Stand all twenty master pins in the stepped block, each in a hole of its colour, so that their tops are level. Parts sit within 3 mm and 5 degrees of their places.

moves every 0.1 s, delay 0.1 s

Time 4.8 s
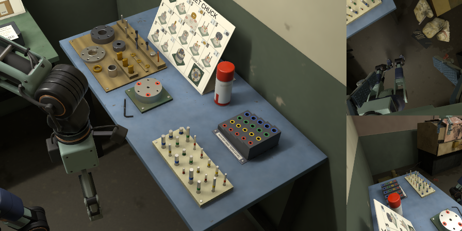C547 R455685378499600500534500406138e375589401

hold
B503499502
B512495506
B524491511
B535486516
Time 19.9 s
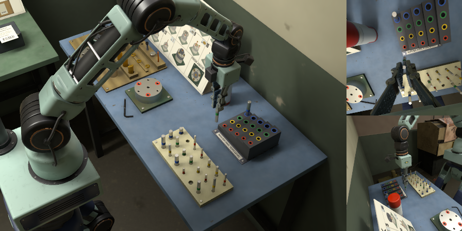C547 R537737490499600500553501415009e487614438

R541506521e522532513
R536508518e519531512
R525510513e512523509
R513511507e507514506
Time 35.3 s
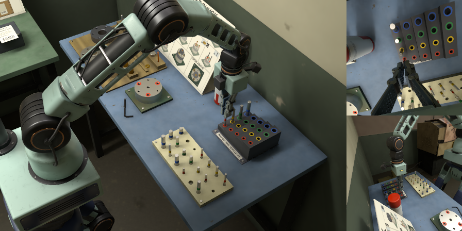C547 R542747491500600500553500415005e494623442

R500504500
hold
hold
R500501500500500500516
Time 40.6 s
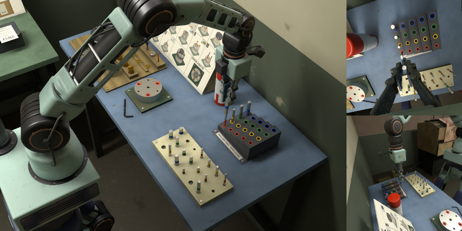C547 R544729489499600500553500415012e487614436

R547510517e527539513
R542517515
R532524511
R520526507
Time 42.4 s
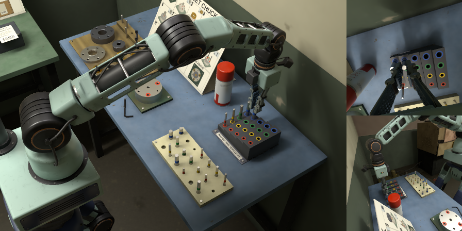C547 R567747497500600500553500415012e504642446

R500505500
R500503500
hold
hold
R500500500500500500510
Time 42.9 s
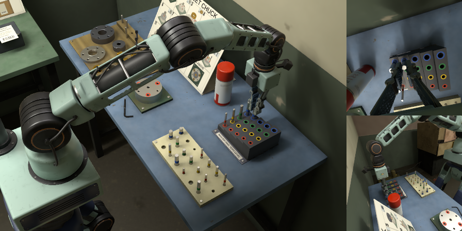C547 R567748497500600500553500415012e504643446

hold
hold
hold
R500496500
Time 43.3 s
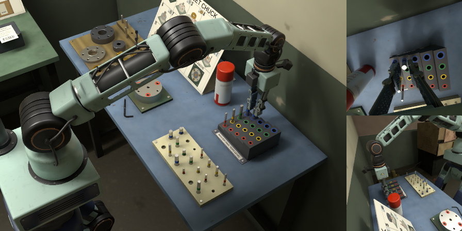C547 R567748497500600500553500415022e504643446

R500488500
R499478499
R496470495
R490471486
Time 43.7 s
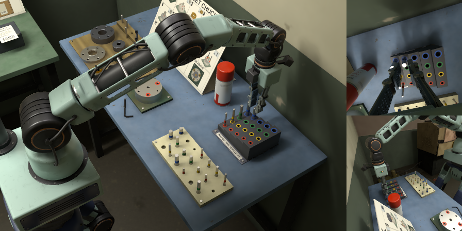C547 R566743497500600500553500416022e503640446

R481480473
R474489463
R471496459
R470500458e483470471
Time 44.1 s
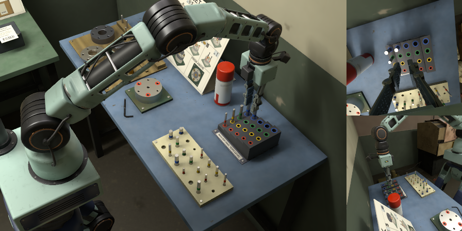C547 R559734486501600500553500415022e497625437

R471501458
R470502458
R470502458
R471502458
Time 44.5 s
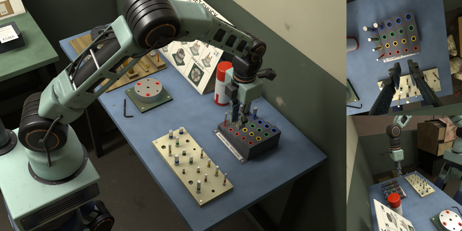C547 R546734468501600501553500415022e489613425

R471502458
R471502459
R471503458
R470504458
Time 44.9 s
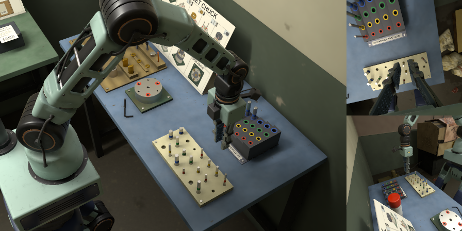C547 R533735449501600501553500415022e479604417

R471505458
R474508463
R480513472
R488521482
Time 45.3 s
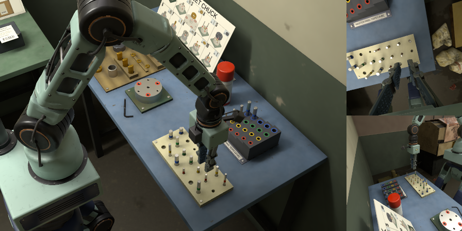C547 R520738431500600501553501415022e471599410

R495529493
R499528499e522514501
R500521501e517511501
R500511500e509506502
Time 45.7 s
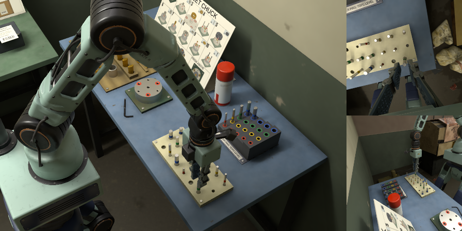C547 R517749427499600501553501415022e477603409

R500504500e503502502
Re500500501
hold
R500500500
R500500500500500500478
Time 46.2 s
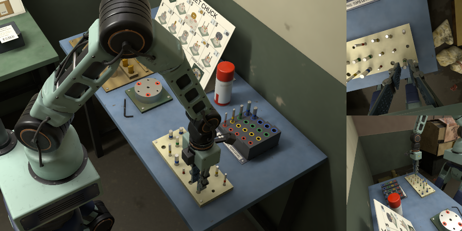C547 R517752427500600500553500415022e480605409

hold
hold
hold
hold
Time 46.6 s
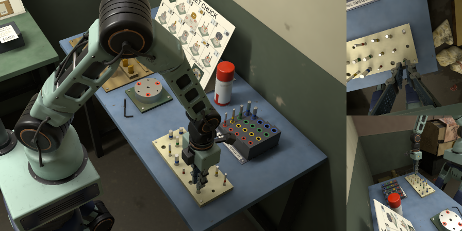C547 R517752427500600500553501415010e480605409

hold
R500495500
R500486500
R501476501
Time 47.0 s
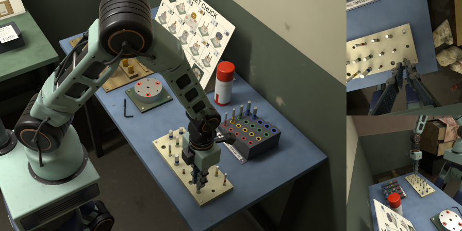C547 R517751427500600500553500415009e479605409

R502467503
R508468511
R517478525
R524489537
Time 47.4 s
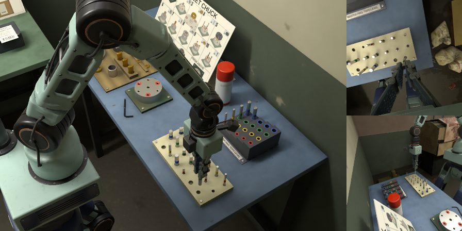C547 R518739429500600501553500415009e470599409

R528496544
R529498546
R529499546e524516517
R530499546e524518517
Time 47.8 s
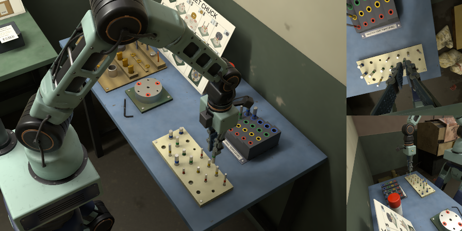C547 R530736447499600500553500415009e478603416

R530500545e523520519
R529501546
R529501546
R529502544
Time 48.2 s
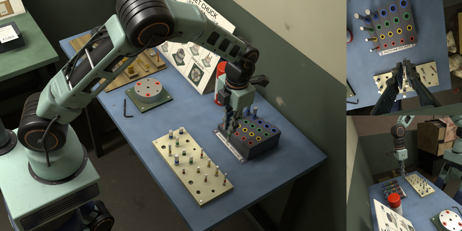C547 R543735467499600500553500415009e488612425

R530504544
R527508541
R522511535
R515513524
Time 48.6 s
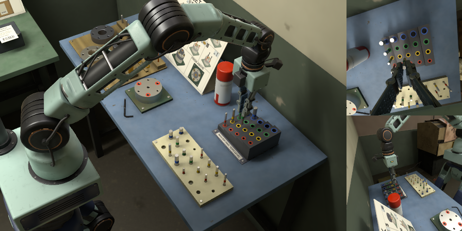C547 R556737486499600500553500415009e497626437

R508514511
R503511503
hold
hold
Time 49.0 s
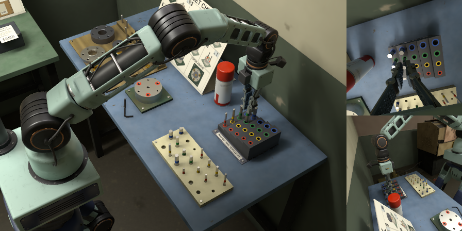C547 R560743493500600500553500415009e501633442

hold
R500500500
hold
R500502500
R500504500
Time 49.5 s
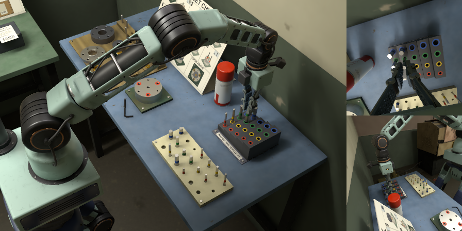C547 R560743493500600500553500415009e501633442

R500505500
R500505500
R500505500
R500506500
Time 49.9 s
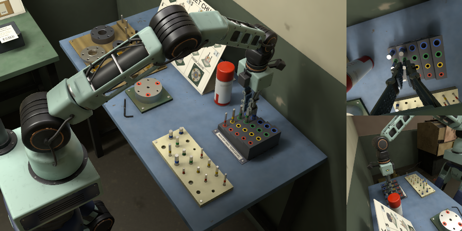C547 R560745493500600500553500415009e501634443

R500506500
R500506500
R500504500
hold
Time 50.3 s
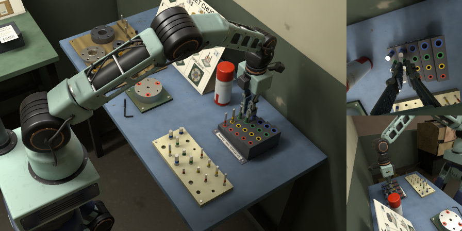C547 R560748493500600500553500415009e502635443

hold
R500501500500500500513
hold
hold
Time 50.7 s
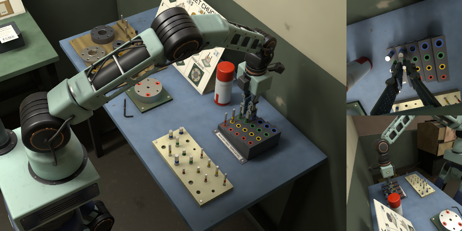C547 R560748493500600500553500415010e502636443

hold
R500495500
R500486500
R497476499
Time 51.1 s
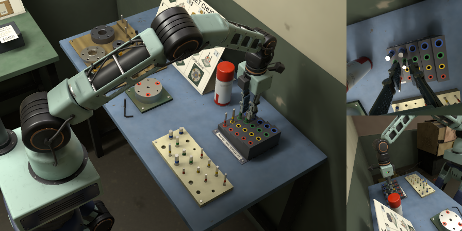C547 R560747493500600500553500415022e502635443

R492469496e491480490
R482471491
R468481483
R456491479
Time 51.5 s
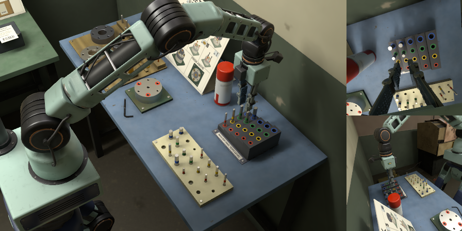C547 R554735490500600500553500415022e497626439

R451498476
R450501475
R451502475
R450503475
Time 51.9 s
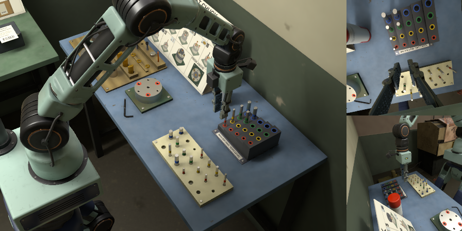C547 R533734479501600501553500415022e485611432

R449504475
R450504475
R451505475
R454507477
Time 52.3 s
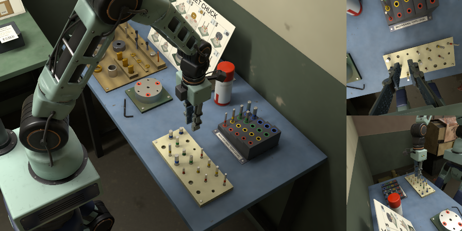C547 R511736468501600501553500415022e472600428

R461510481
R474518487e501500500
R488529494e520511508
R497532499
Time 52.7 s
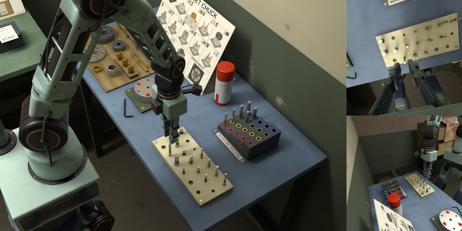C547 R497741461501600501553500415022e465597427

R499526500
R500515500
hold
hold
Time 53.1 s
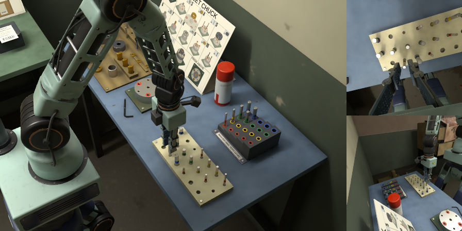C547 R496752460500600500553500415022e474602432

hold
hold
R500500500500500500478
hold
hold
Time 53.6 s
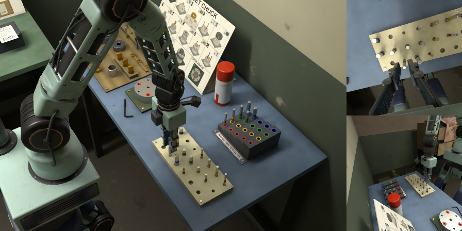C547 R496752460500600500553500415022e474602432

hold
hold
hold
R500496500
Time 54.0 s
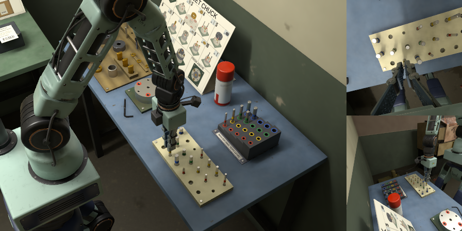C547 R496752460500600500553500415007e474602432

R500488500
R501479500
R501471500
R509472504
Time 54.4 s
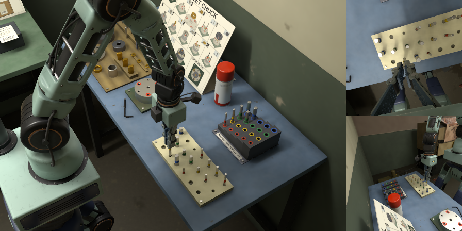C547 R496747461500600500553500415006e470599429

R522481511
R535492517
R543498521
R546499522
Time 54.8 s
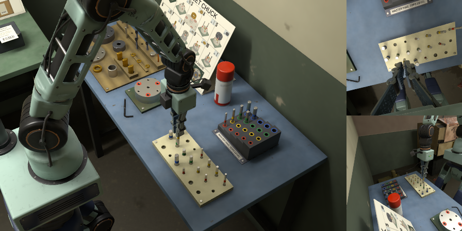C547 R502738464500600500553500415006e469598426

R546500523
R548500523
R547501522e527524508
R547502523e527526508
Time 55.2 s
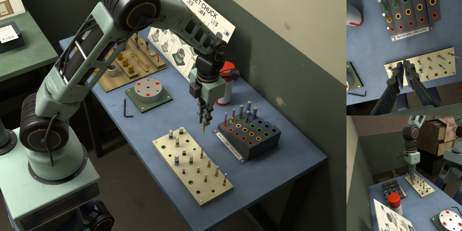C547 R525738475499600500553500415006e482607430

R547502522
R544503521
R538506518
R527509513
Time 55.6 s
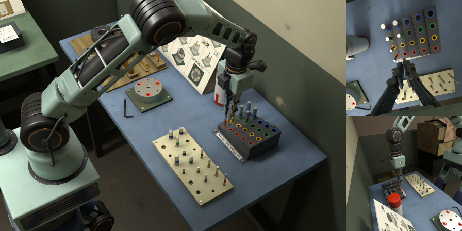C547 R545739485499600500553500415006e493620435

R514511507
R505510503
hold
hold
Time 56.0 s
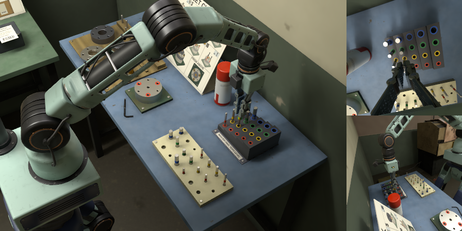C547 R553743489500600500553500415006e498627439

hold
R500501500
R500503500
R500504500
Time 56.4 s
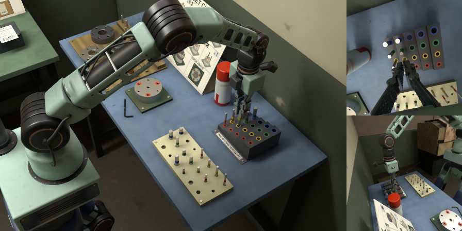C547 R553744489500600500553500415006e498627439

R500505500
R500506500
R500506500
R500505500
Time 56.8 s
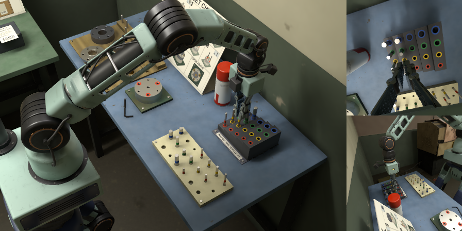C547 R553746488500600500553500415006e499628439

R500505500
R500505500
R500504500
hold
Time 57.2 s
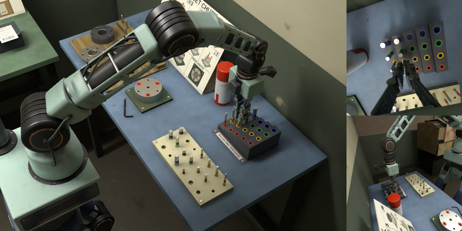C547 R553748488500600500553500415006e499629439

hold
R500501500500500500515
hold
hold
hold
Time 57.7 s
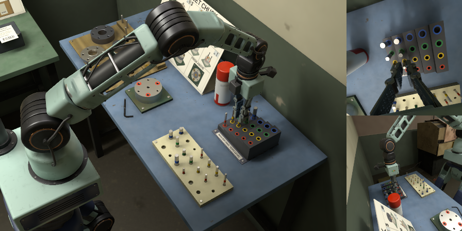C547 R553749488500600500553500415018e499630440

R500496500
R500488500
R499478499
R499470495
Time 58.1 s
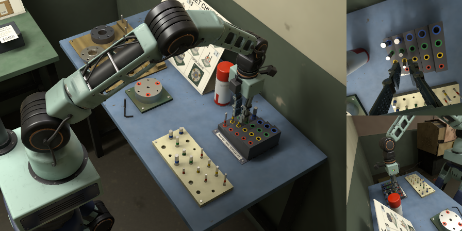C547 R553746488500600500553500415022e499628439

R496470486
R492479470
R488490458
R486498451e488480469
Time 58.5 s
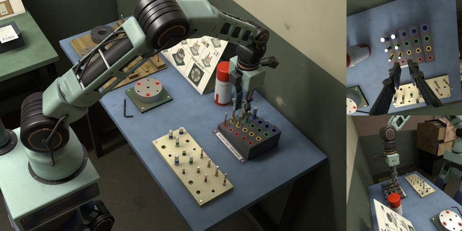C547 R551735482500600500553500415022e493619433

R485501449
R485503449
R485504448
R485504448
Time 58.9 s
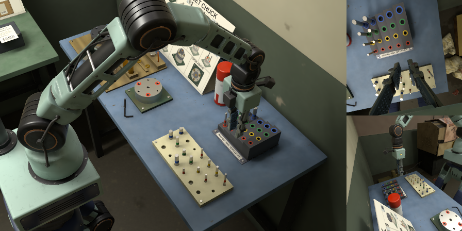C547 R545735459500600501553500415022e487611420

R485507449
R487513457
R491520467499500500500
R495528482
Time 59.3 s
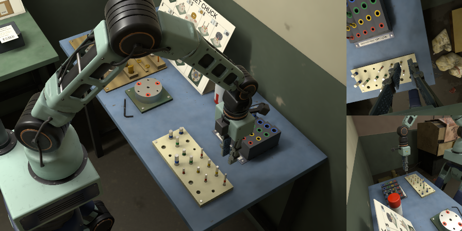C547 R538739438500600501553501415022e482607411

R498531494
R500525500
R500515500
R500506500
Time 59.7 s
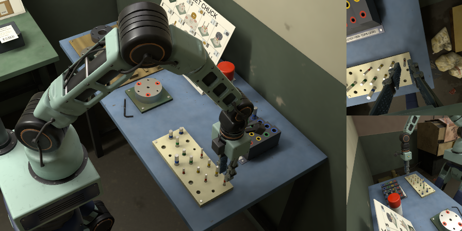C547 R537750433500600500553500415022e488612410

hold
hold
R500500500500500500478
hold
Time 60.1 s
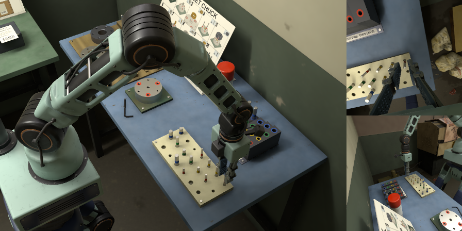C547 R537752433500600500553500415022e489613410

hold
hold
hold
hold
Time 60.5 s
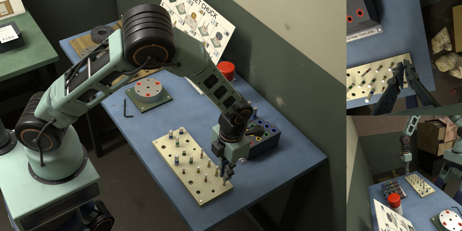C547 R537752433500600500553500415005e489613410

R500499500
R500493500
R500485500
R500475502
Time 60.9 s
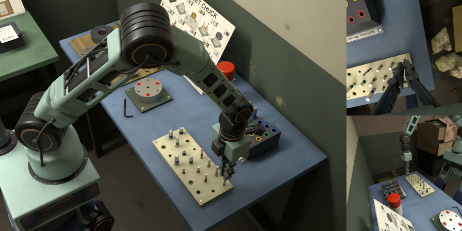C547 R537750433500600500553500415005e488612410

R501468506
R503471519
R506480533e498498510
R508490544
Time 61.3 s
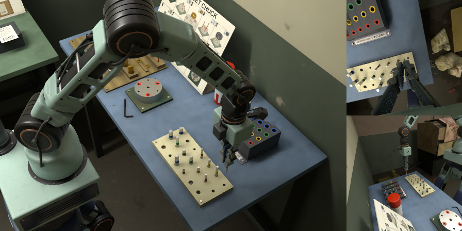C547 R538738439500600500553500415005e482606411

R509497548
R510501551
R509502550
R509503550501500500500
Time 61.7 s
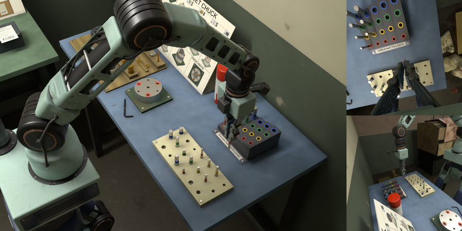C547 R542737460500600499553500415005e486610420

R509504549
R508508543
R507511535
R504512521
